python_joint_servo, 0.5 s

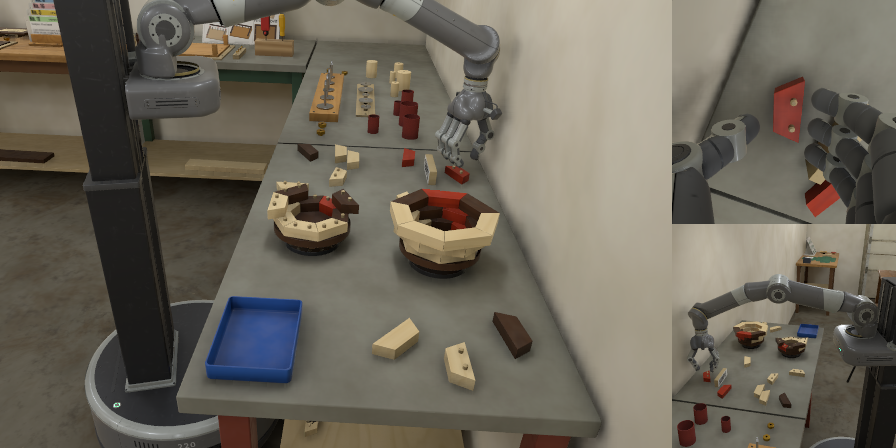R joints 0 70 -17 49 -3 75 134, 796 -89 73, 0 0 -100, -98 -19 0, 46, tips 0 -36 176, 30 33 178, 0 33 179, -30 33 178. Torso joints 865. Base. Camera 153 -1326 610, 20 85 -49, 98 -22 3
arm.servo_j([-0.007, 1.215, -0.304, 0.852, -0.054, 1.313, 2.334])
arm.gripper.move(0.046)
arm.move_thumb(0.000, -0.036, 0.176)
arm.move_index(0.030, 0.033, 0.178)
arm.move_middle(0.000, 0.033, 0.179)
arm.move_ring(-0.030, 0.033, 0.178)
torso.move(0.865)
base.move(0.000, 0.000, 0.000)

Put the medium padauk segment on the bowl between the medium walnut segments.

arm.servo_j([-0.004, 1.231, -0.299, 0.866, -0.036, 1.271, 2.342])
arm.gripper.move(0.045)
arm.move_thumb(0.000, -0.035, 0.176)
arm.move_index(0.030, 0.034, 0.178)
arm.move_middle(0.000, 0.034, 0.178)
